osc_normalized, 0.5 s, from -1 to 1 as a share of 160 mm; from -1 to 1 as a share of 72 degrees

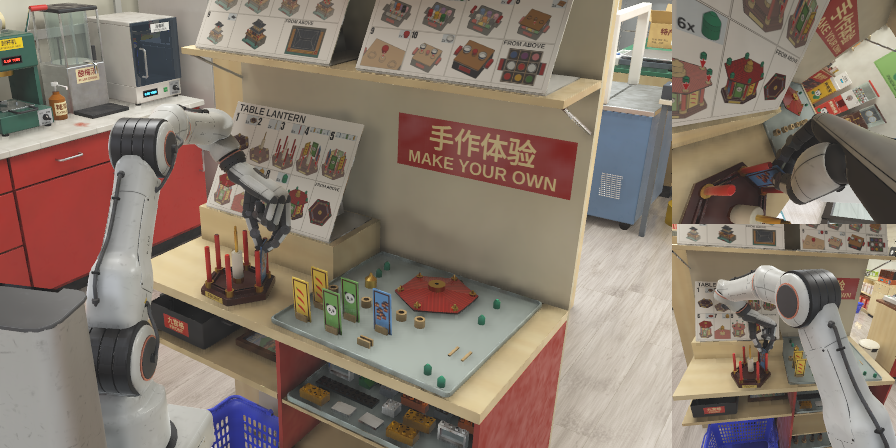R 641 -63 126, -26 1 -96, 9 -99 -4, 0, tips 21 54 176, 34 76 178, 9 75 178, -15 61 79, -31 59 72. Base. Camera -814 -572 831, 90 21 -39, 22 -97 0

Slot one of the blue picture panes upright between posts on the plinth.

[-0.001, -0.009, -0.030, 0.002, 0.000, 0.000, 1.00, -0.005, -0.037, 0.016, 0.003, 0.013, 0.009, 0.001, 0.019, 0.012, 0.000, 0.000, 0.000, 0.000, 0.000, 0.000, 0.000, 0.000, 0.000]
